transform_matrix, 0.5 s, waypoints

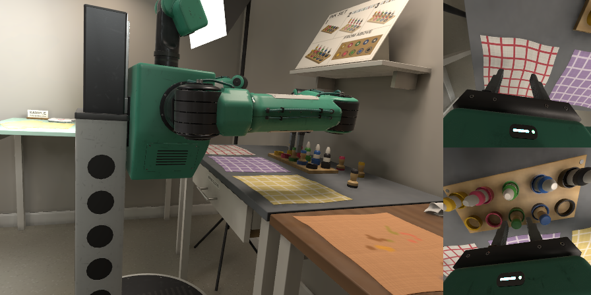R 624 62 866, -1 0 -100, -9 -100 0, 40. L 500 376 919, 0 0 -100, -10 -99 0, 59. Base. Camera -150 -858 1040, 42 89 -17, 91 -42 8
right matrix: 0.996 -0.089 -0.007 0.624 -0.089 -0.996 0.003 0.062 -0.007 -0.002 -1.000 0.866; gripper: 0.040
left matrix: 0.995 -0.104 -0.002 0.500 -0.105 -0.995 -0.005 0.376 -0.002 0.005 -1.000 0.919; gripper: 0.059
base: 0.000 0.000 0.000

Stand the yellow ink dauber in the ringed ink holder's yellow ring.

right matrix: 0.996 -0.090 -0.006 0.618 -0.090 -0.996 0.004 -0.005 -0.006 -0.003 -1.000 0.898
left matrix: 0.995 -0.104 -0.002 0.500 -0.104 -0.995 -0.004 0.375 -0.001 0.004 -1.000 0.920
